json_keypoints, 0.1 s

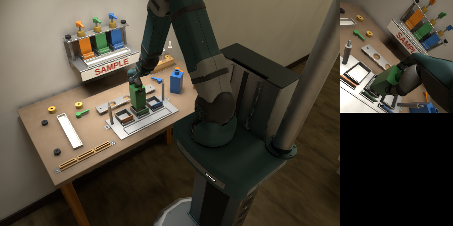R 35 -487 985, -5 1 -100, -1 -100 -1, 47, tips 15 14 125, 21 76 125, 4 76 125. Base. Camera 515 365 1720, -46 -58 -67, -79 61 2
{"arm": {"points": [41.1, -488.9, 1104.4, 35.4, -453.5, 985.0, 34.8, -520.9, 984.1], "thumb": [15.1, 13.5, 124.6], "index": [20.5, 75.7, 125.3], "middle": [4.2, 76.3, 125.3]}, "base": [0.0, 0.0, 0.000]}

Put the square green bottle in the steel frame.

{"arm": {"points": [41.3, -488.1, 1098.3, 35.9, -459.6, 978.9, 35.5, -512.3, 978.0], "thumb": [18.3, 54.7, 112.4], "index": [20.0, 48.3, 117.4], "middle": [4.8, 60.9, 121.1]}, "base": [0.1, 0.0, 0.000]}
